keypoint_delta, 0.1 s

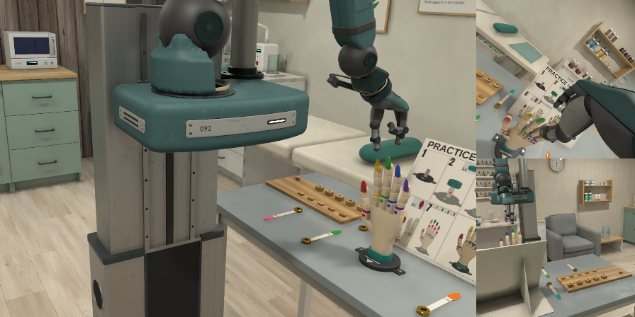R 355 282 1039, 9 99 8, 88 -12 45, 29, tips 15 16 124, 15 77 125, 6 43 74. Base. Camera 587, 1 31 95, 100 -5 0

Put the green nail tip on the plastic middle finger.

R467494483527501512532486516t500500500i500500500m500500499
